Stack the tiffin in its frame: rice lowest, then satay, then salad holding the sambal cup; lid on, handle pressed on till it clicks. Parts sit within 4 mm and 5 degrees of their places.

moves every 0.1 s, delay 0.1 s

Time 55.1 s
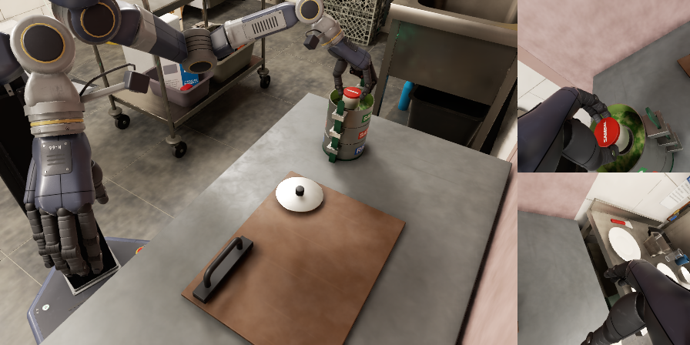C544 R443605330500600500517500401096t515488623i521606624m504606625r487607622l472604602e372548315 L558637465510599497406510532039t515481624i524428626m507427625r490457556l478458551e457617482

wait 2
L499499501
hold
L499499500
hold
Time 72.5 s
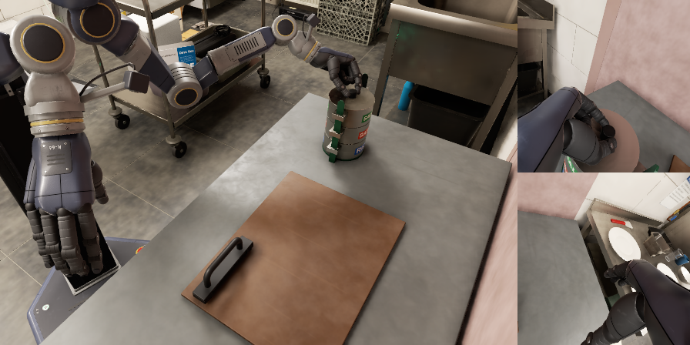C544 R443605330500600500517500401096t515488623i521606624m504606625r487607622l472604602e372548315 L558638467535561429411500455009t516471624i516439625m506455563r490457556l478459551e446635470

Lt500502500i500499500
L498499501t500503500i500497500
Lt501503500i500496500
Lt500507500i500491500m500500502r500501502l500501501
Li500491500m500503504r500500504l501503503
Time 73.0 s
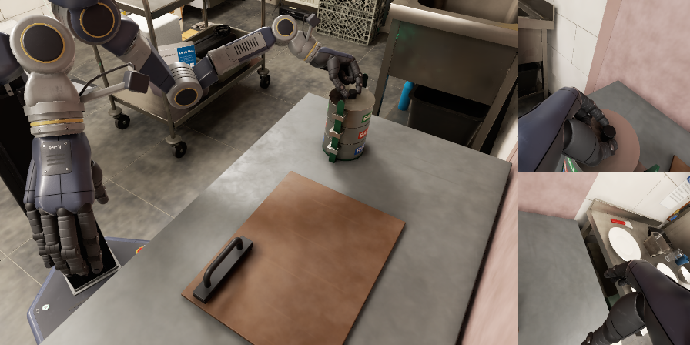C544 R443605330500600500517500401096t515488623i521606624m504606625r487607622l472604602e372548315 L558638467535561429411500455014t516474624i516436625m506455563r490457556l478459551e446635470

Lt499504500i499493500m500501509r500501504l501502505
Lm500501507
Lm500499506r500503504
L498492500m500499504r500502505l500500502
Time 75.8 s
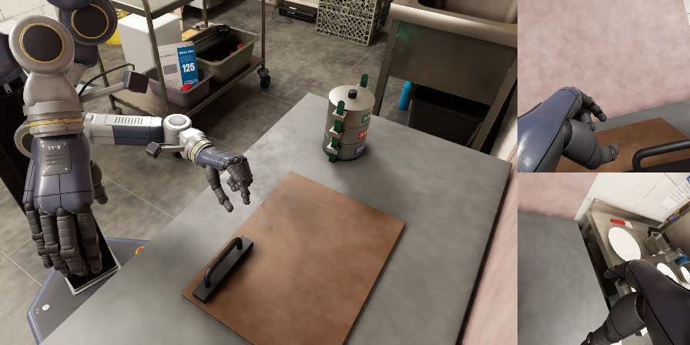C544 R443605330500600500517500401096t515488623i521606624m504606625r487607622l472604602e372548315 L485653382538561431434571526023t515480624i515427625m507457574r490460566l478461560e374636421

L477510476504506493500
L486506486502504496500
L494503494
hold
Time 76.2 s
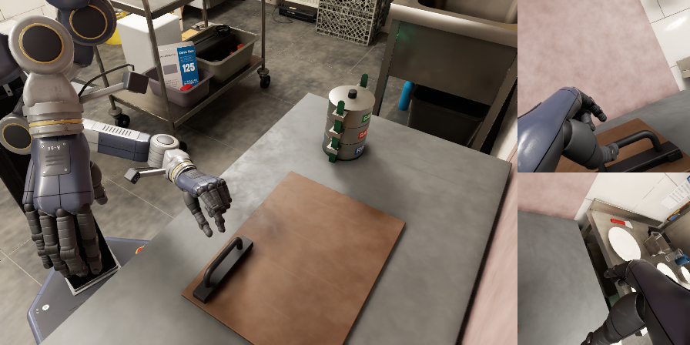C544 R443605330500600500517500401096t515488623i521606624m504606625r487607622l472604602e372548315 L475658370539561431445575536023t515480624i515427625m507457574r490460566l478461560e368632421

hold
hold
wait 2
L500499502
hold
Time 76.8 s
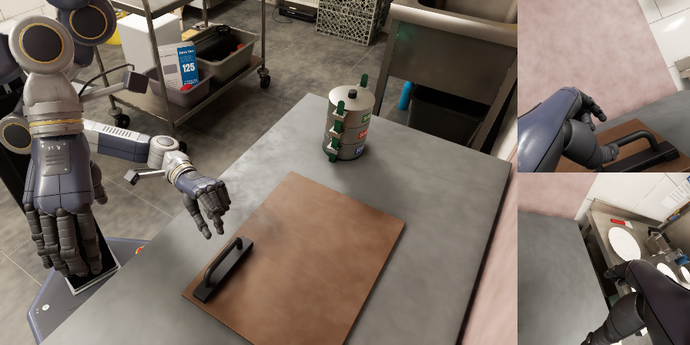C544 R443605330500600500517500401096t515488623i521606624m504606625r487607622l472604602e372548315 L475658370538561431445575536023t515480624i515427625m507457574r490460566l478461560e369632421

L500500501500500499500
hold
hold
L501506496t500496500i500505500
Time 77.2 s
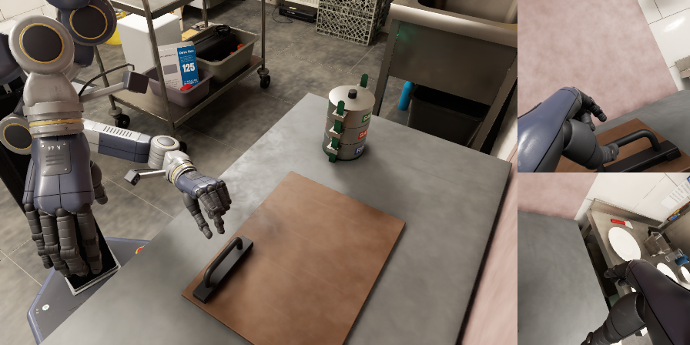C544 R443605330500600500517500401096t515488623i521606624m504606625r487607622l472604602e372548315 L475658370539561431446576536023t515480624i515427625m507457574r490460566l478461560e369632421

L504514492t500495500
L506516490t500495500i500506500
L506515489t500496500i500506500
L506512489t500496500i500506500
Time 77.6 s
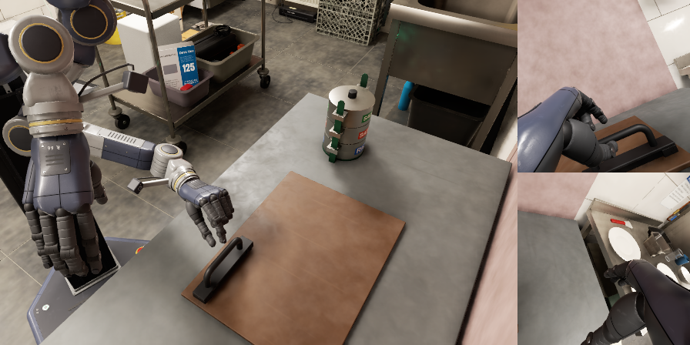C544 R443605330500600500517500401096t515488623i521606624m504606625r487607622l472604602e372548315 L477663367539561431446576536016t515475624i515431626m507457574r490460566l478461560e371634421

L505509490t500496500i501506500
L502505495t500496500i501506500
L500501499t500496500i501506500
Lt499496500i500506500
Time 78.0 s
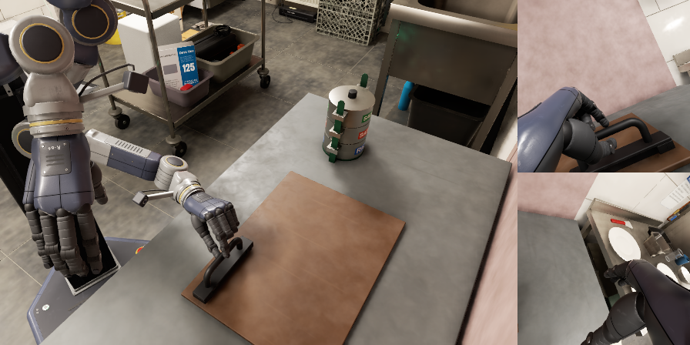C544 R443605330500600500517500401096t515488623i521606624m504606625r487607622l472604602e372548315 L479668363539561431446576536008t515471624i516438626m507457574r490460566l478461560e375637421

Lt500496500i500501500
Lt500495500i500500499
Lt500495500
Lt500496499i501509498
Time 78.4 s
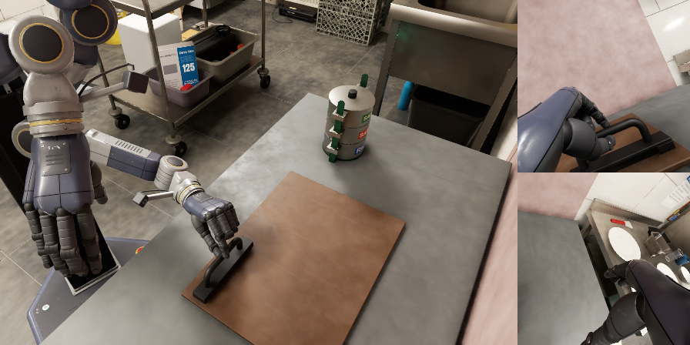C544 R443605330500600500517500401096t515488623i521606624m504606625r487607622l472604602e372548315 L479667363539561431446576536004t515467625i516440626m507457574r490460566l478461560e375637421

Lt500492497i502515496m500500497r500500497l501499498
Lt501488495i503520494
Lt501487495i503518494m500500497r500500497l501499497
Li503516494m500500497r500500497
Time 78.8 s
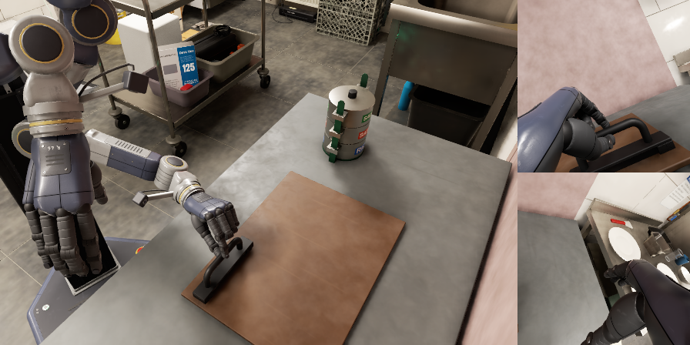C544 R443605330500600500517500401096t515488623i521606624m504606625r487607622l472604602e372548315 L479667363539561431446576536002t515466624i516442626m507457572r490460564l479460558e375637421

L500498501m500500497r500500497l500500498
L500487501m500500497r500500497l500500498
L500473501
L501458503i502514495m500500497r500500497l500499498e495497503
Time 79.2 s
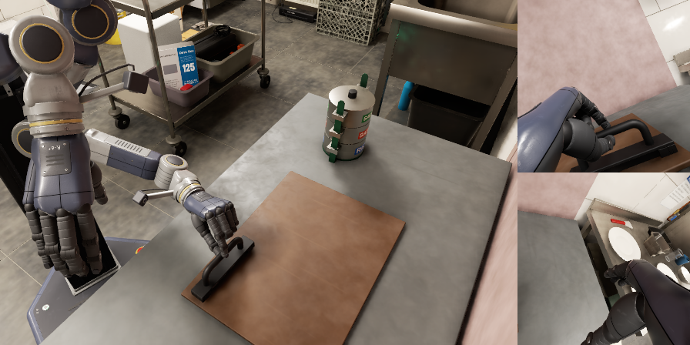C544 R443605330500600500517500401096t515488623i521606624m504606625r487607622l472604602e372548315 L479667363539561431446576536002t515467624i516444626m507456569r490460561l479460556e374637421

L504449508e498499503
L509448515e506505504
L515452521t503485495m500499497r500499498l500499498e516511504
L522461529e526516505
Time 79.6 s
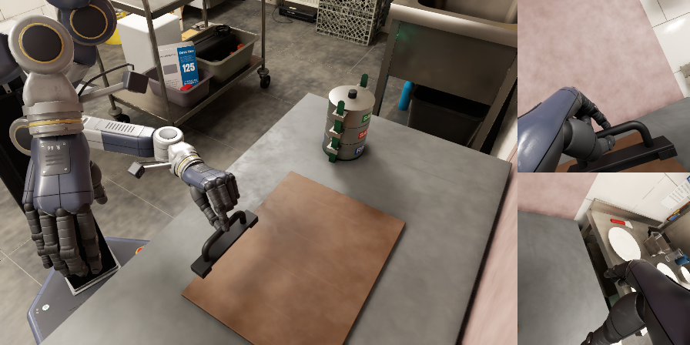C544 R443605330500600500517500401096t515488623i521606624m504606625r487607622l472604602e372548315 L481648365539561431446576537002t514467624i517444626m507456565r490460558l478459553e374637423

L527470536e535519508
L530477540r499499499l500500499e541520512
L531481542
L532483542
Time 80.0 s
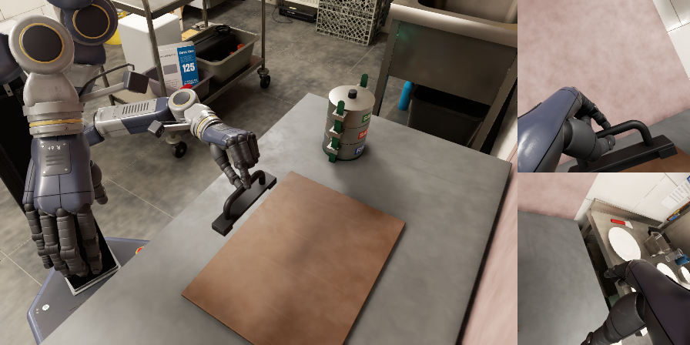C544 R443605330500600500517500401096t515488623i521606624m504606625r487607622l472604602e372548315 L493632381539561431446576537003t515467624i516444626m507455563r490459556l478458551e388644427

L531483542500499500500r500498500
L531482542
L531482542
L531483542
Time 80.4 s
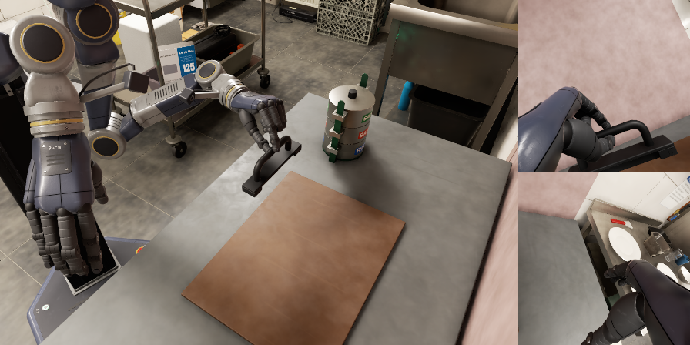C544 R443605330500600500517500401096t515488623i521606624m504606625r487607622l472604602e372548315 L507625399539561431445575536003t515467624i516444626m507455563r490457556l478458551e407649437

L531483542
L531483542
L530482541
L530482541500499500500
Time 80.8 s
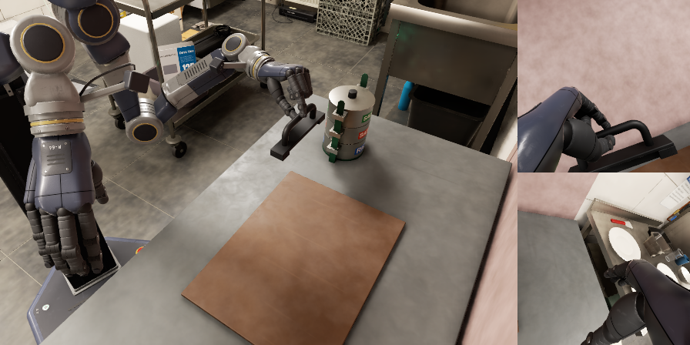C544 R443605330500600500517500401096t515488623i521606624m504606625r487607622l472604602e372548315 L521618418539561431445575536003t515467624i516444626m507455563r490457556l478458551e426648451

L530482542
L531482542500499499500
L531482542
L530483541
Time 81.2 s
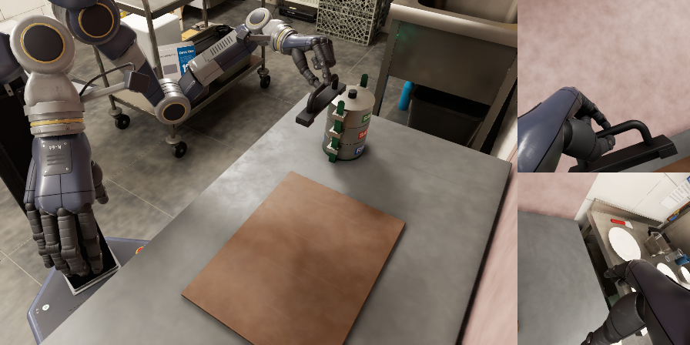C544 R443605330500600500517500401096t515488623i521606624m504606625r487607622l472604602e372548315 L535610436539561431445576536003t515467624i516444626m507455563r490457556l478458551e441640463

L530483541500499500500
L531487542
L530494541e525466522
L525512535
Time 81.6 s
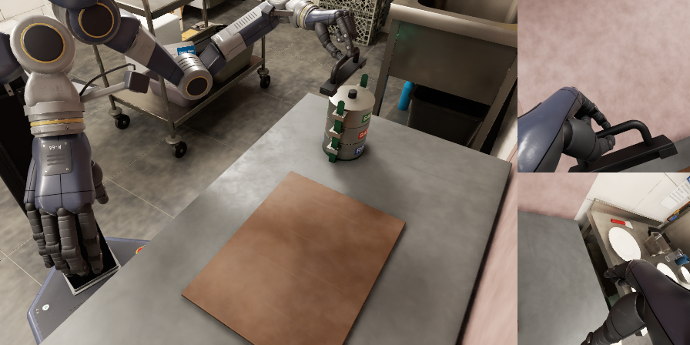C544 R443605330500600500517500401096t515488623i521606624m504606625r487607622l472604602e372548315 L549604455540561431445576535003t515467624i516444626m507455563r490457556l478458551e454627473

L519529527
L510532514
L502525505t504485496
L499514501
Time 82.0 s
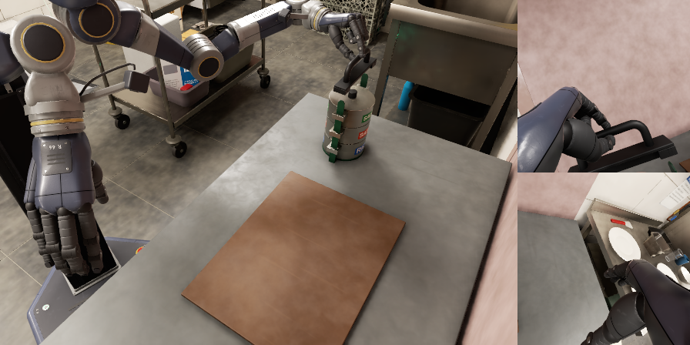C544 R443605330500600500517500401096t515488623i521606624m504606625r487607622l472604602e372548315 L558612466540561431445576535003t515467624i516444626m507455563r490457556l478458551e460619477

hold
hold
hold
hold
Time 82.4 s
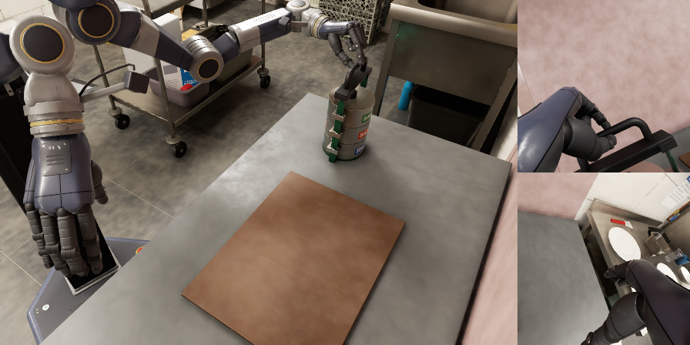C544 R443605330500600500517500401096t515488623i521606624m504606625r487607622l472604602e372548315 L558617467540561432445576535003t517467625i516444626m507455563r490457556l478458551e460620477

Lt501484495i502513495
hold
L497498499
hold
hold
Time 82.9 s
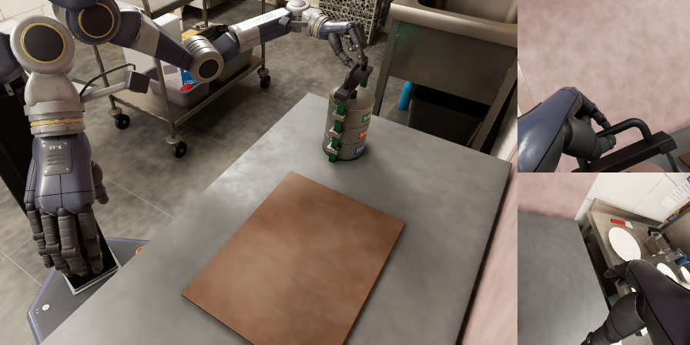C544 R443605330500600500517500401096t515488623i521606624m504606625r487607622l472604602e372548315 L558617466540561432445576535003t516467625i517443626m507455563r490457556l478458551e460620476

hold
hold
L499499501500500499500
L499500501501499498500
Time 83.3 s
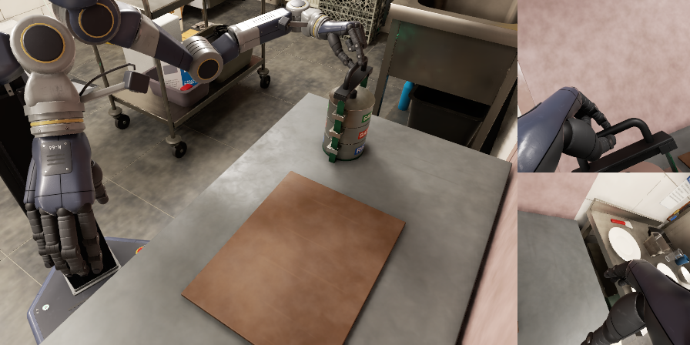C544 R443605330500600500517500401096t515488623i521606624m504606625r487607622l472604602e372548315 L558617466540561432445576535003t516467625i517443626m507455563r490457556l478458551e460620476

L499500500
L499501500
L498503500500500499500
L498504500
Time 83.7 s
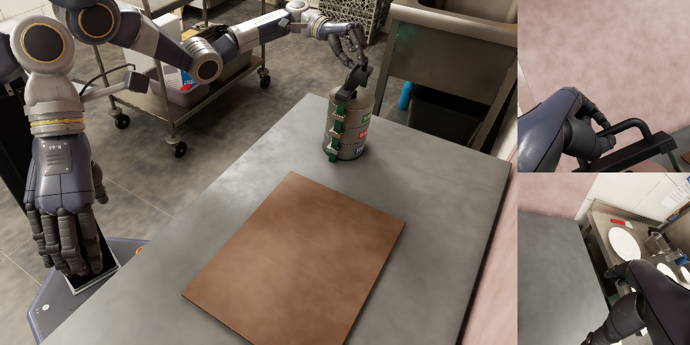C544 R443605330500600500517500401096t515488623i521606624m504606625r487607622l472604602e372548315 L558618467542561433446576535003t516467625i517443626m507455563r490457556l478458551e460620476

L498504500
L498504500
L498504500
L499503500
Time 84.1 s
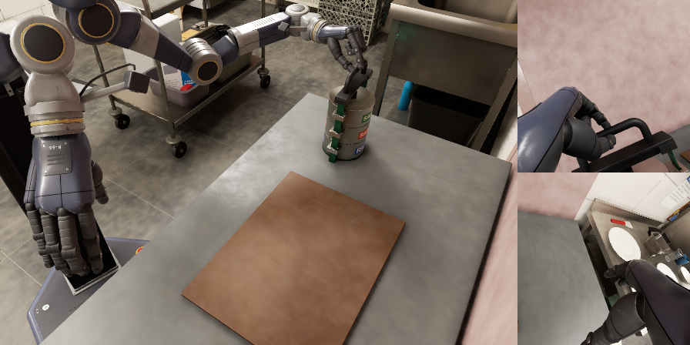C544 R443605330500600500517500401096t515488623i521606624m504606625r487607622l472604602e372548315 L558620467542561433446577535003t516467625i517443626m507455563r490457556l478458551e459621476

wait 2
Lt501489496i501511496
Lt500496499i500504499
Lt500501500i500499500
Lt500502500i500498500
Lt500503500i500497500
Lt500504500i500496500
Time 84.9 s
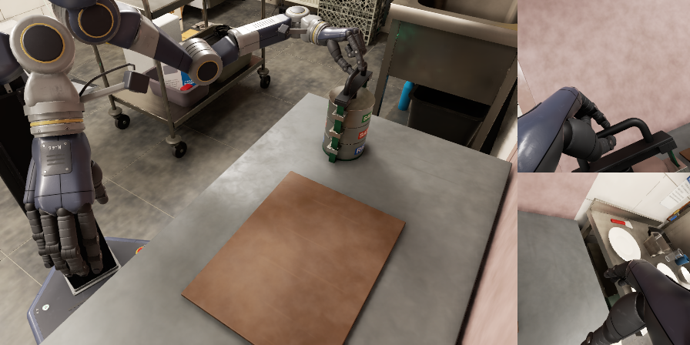C544 R443605330500600500517500401096t515488623i521606624m504606625r487607622l472604602e372548315 L558621467542561433446577535005t516468625i516441626m507455563r490457556l478458551e460621476

Lt500511500i500487499m500501505r500502503l501502502
Lt499508500i499489500m500501504r500501503l500501503
Li499492500m500501508r500502507l501502506
Li499498500m500500506r500500504
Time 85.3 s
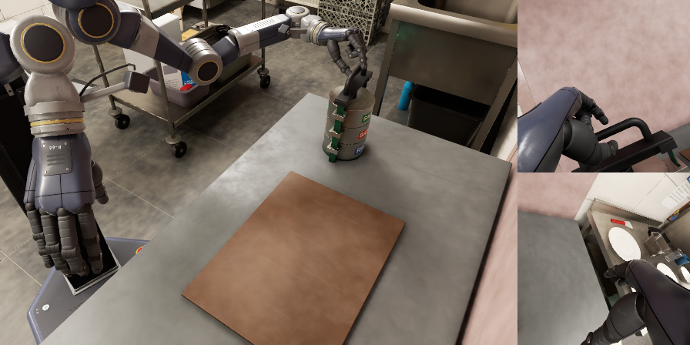C544 R443605330500600500517500401096t515488623i521606624m504606625r487607622l472604602e372548315 L558621467542561433446576535019t516477625i516431626m507456566r490458558l478460553e460621476

Lm499500506r500500504l500500502
Lm499500502r500500502l500500502
L497498501m500500502r500500502
L494492507t500499500l501501502
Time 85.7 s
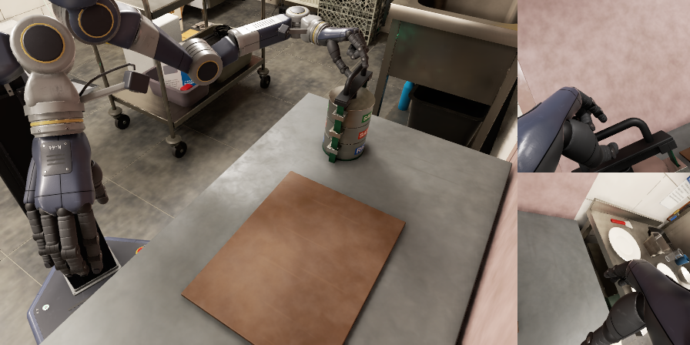C544 R443605330500600500517500401096t515488623i521606624m504606625r487607622l472604602e372548315 L558621467542561433446576535021t515478625i515428626m506457573r490459564l478460557e460621476

L491486513r500501501
L490484515r500501501l500500501
L491487512r500501501l500500501
L494491507
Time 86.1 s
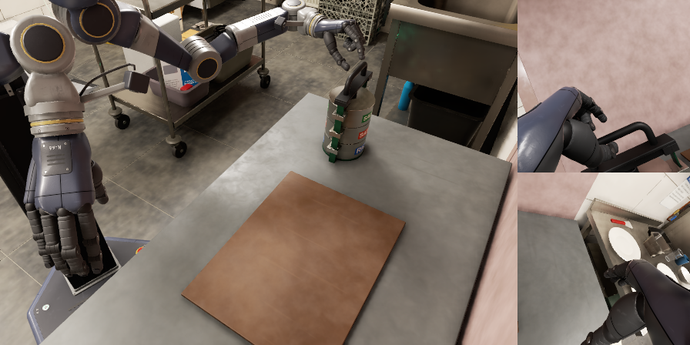C544 R443605330500600500517500401096t515488623i521606624m504606625r487607622l472604602e372548315 L556617471542561433446576535020t515478625i515428626m507457574r490459565l479461559e459620478

hold
hold
hold
hold
Lt515494500i500489500m499500505r500500501
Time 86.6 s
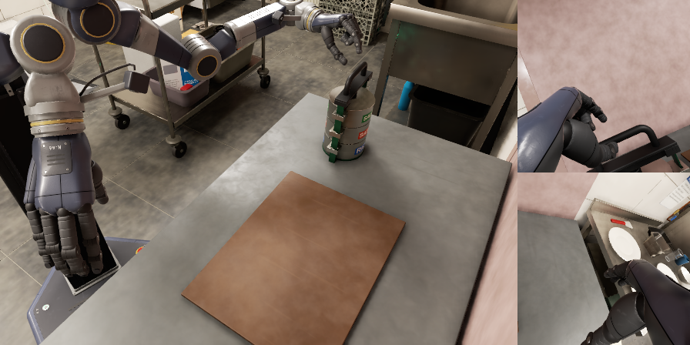C544 R443605330500600500517500401096t515488623i521606624m504606625r487607622l472604602e372548315 L555615473542561433446576535020t515478625i515428626m507457574r490460566l479461560e458619479

Lt539476493i502465496m498489532r499500517l500501504
Lt550455477i505446485m496446551r496473548l497492529
Lt537441461i509446476m498402529r491422546l486458544
Lt503439455i509465478m500403494r493402516l480426527
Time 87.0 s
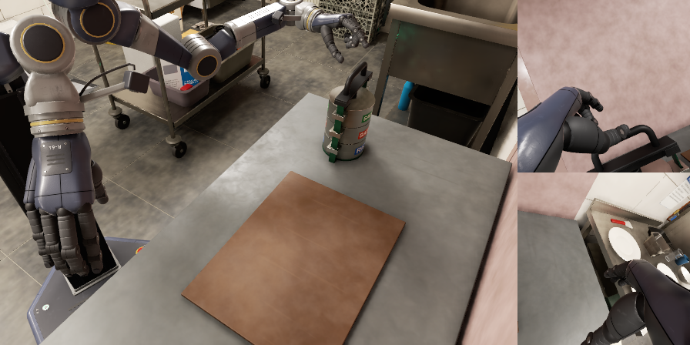C544 R443605330500600500517500401096t515488623i521606624m504606625r487607622l472604602e372548315 L555615473542561433446576535022t553457619i517395622m504445609r489459588l480462568e458619479

Lt486458468i507483486m502441476r496423484l481429499
Lt487481486i504492492m501480484r500466480l495459485
Lt492495498m500495495r500489490l500487490
L499500500r500496496l502493493
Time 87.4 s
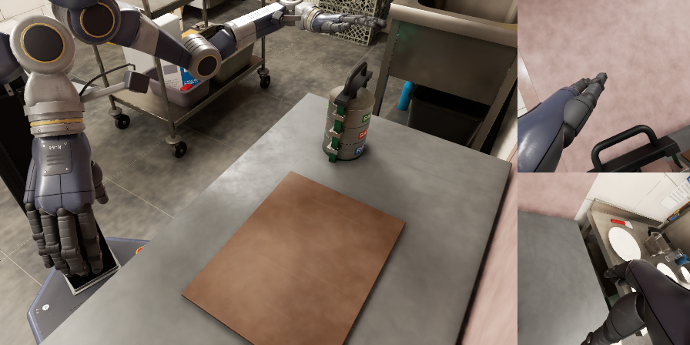C544 R443605330500600500517500401096t515488623i521606624m504606625r487607622l472604602e372548315 L555615473542561433446577535028t558397574i526359599m504348604r482359601l458385593e458619479

L502503498504498501500l501494494
L506506495508496503500
L510510492511494505500
L513514490514493506500e498502499
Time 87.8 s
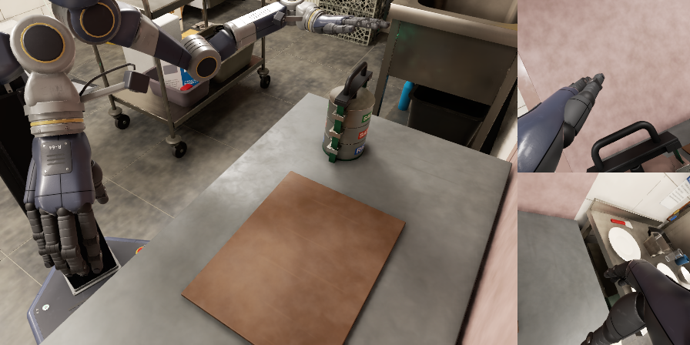C544 R443605330500600500517500401096t515488623i521606624m504606625r487607622l472604602e372548315 L556616472543564436444574537029t555396574i527357597m504347602r482355598l460378586e458620478

L515515490515492506500e499502499
L514515491515492505500e501501498
L513515491514492504500
L512515491512493504500
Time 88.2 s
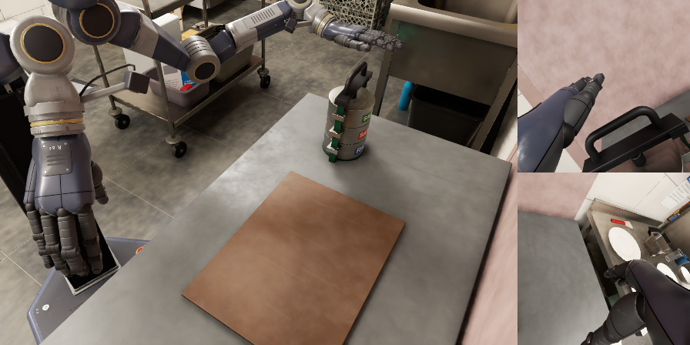C544 R443605330500600500517500401096t515488623i521606624m504606625r487607622l472604602e372548315 L563624469541581458432558546029t555396574i527357597m504347602r482355598l460377585e458621478

L508517493509495503500
L505519496507497502500
L502517498
L499514500
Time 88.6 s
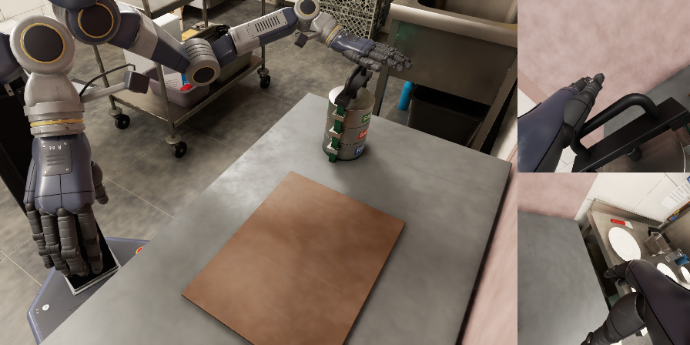C544 R443605330500600500517500401096t515488623i521606624m504606625r487607622l472604602e372548315 L567633466539588474426547548029t555396574i527357597m504347602r482355598l460377585e459622476

L498511501
L498513500
L498517500
L498520501
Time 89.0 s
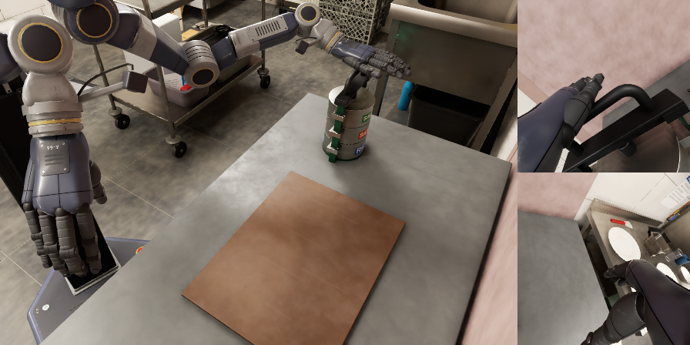C544 R443605330500600500517500401096t515488623i521606624m504606625r487607622l472604602e372548315 L568636466540588474426547548029t554395574i527357597m504347602r482355598l460377585e459622475

L499520501
Lt502501501
L499520500
Lt502501501
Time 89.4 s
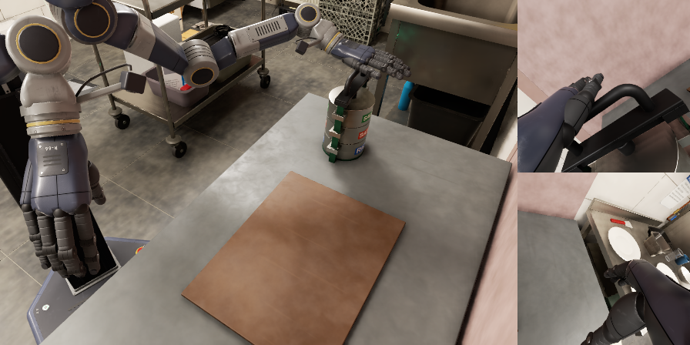C544 R442605329500600500517500401096t515488623i521606624m504606625r487607622l472604602e372548315 L567636466539588474425547547029t555395574i527357597m504347602r482355598l460377585e459622475

L499518501t501501501
L500507501
L499494502t500501501
L495475504499500497500e496498506
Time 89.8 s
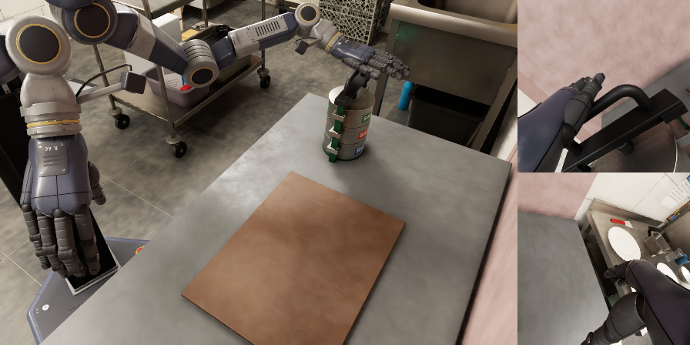C544 R443605329500600500517500401096t515488623i521606624m504606625r487607622l472604602e372548315 L567636466538589475425546548029t556396574i527357597m504347602r482355598l460377585e459622475

L488458507497500494500e493498510
L475458514494500490500t500500499
L464469520491500487500t499499499e479520498
L461480524490500486500e481525486
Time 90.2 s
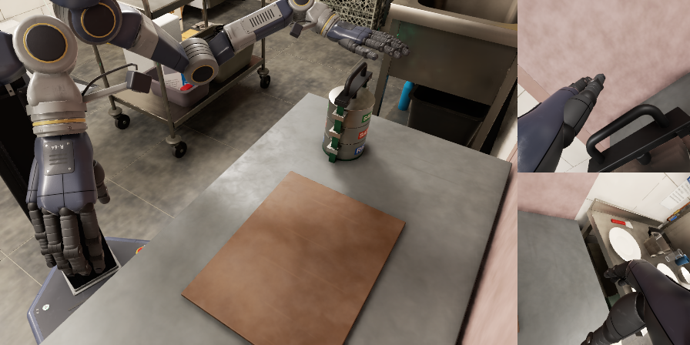C544 R443605330500600500517500401096t515488623i521606624m504606625r487607622l472604602e372548315 L563623469545585471429553546030t556397575i527357597m504347602r482355598l460377585e455623478

L464488524491501486500e487522479
L472493518493501489500e493515482
L480495512495500493500e495509490
L489497507497500497500
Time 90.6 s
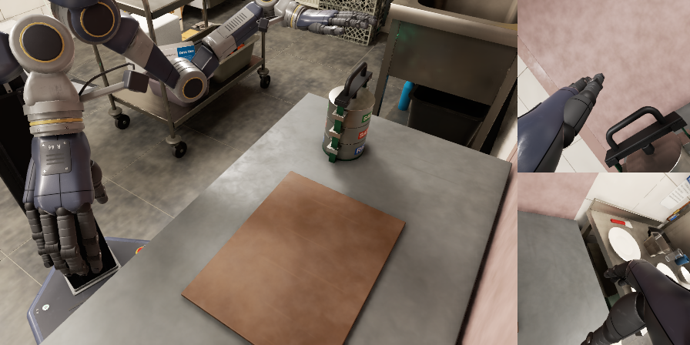C544 R443605330500600500517500401096t515488623i521606624m504606625r487607622l472604602e372548315 L549616478561570462441572538029t555396574i527357597m504347602r482355598l460377585e449632471

hold
hold
hold
hold
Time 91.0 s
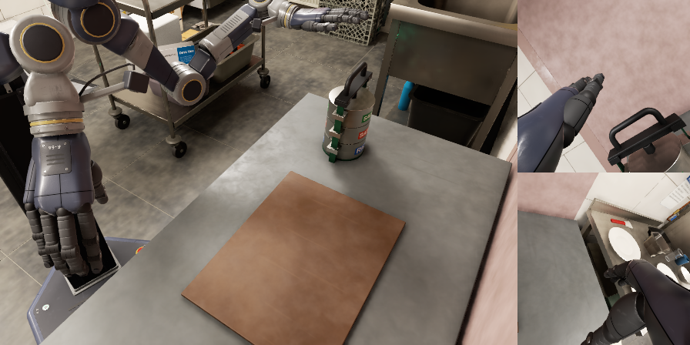C544 R443605330500600500517500401096t515488623i521606624m504606625r487607622l472604602e372548315 L546615480563567460443574536029t555396574i527357597m504347602r482355598l460377585e448633470

hold
L498499500
hold
hold
